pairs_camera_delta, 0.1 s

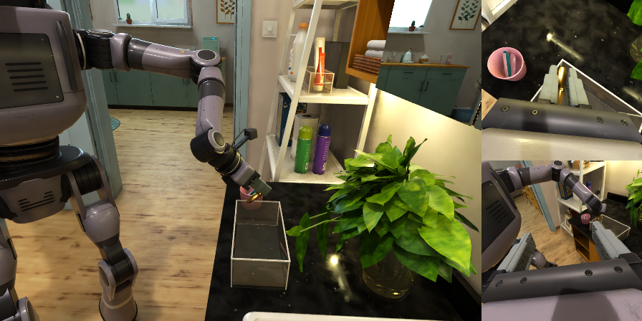R -378 -73 299, 47 -15 87, 87 27 -42, 94. L 59 72 714, 63 50 59, 42 41 -81, 17. Camera 508, 2 -91 -42

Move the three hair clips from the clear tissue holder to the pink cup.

L: position x=-1 y=-11 z=+23 rotation rx=+1.6 ry=-2.7 rz=-5.6 grip=-10
